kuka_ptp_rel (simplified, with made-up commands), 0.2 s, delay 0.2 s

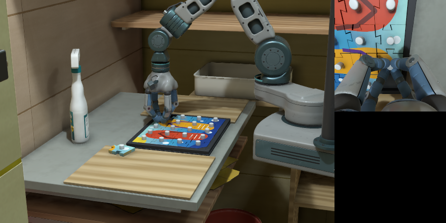R joints 25 -49 23 114 0 43 52, 537 74 37, 0 0 -100, 88 -48 0, 9, tips 0 -13 157, 14 0 157, 0 14 157, -14 0 157. Torso joints 549. Base. Camera -466 1528 614, 53 -79 -30, -83 -55 -2

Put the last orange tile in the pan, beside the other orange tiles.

PTP_REL {A1 0.01, A2 -0.03, A3 -0.06, A4 0.05, A5 0.01, A6 0.00, A7 0.01}
GRIP(18.9)
SET_thumb({thumb_x 0.0, thumb_y -4.5, thumb_z -0.5})
SET_index({index_x 4.9, index_y 0.0, index_z -0.5})
SET_middle({middle_x 0.0, middle_y 4.9, middle_z -0.5})
SET_ring({ring_x -5.0, ring_y 0.0, ring_z -0.5})
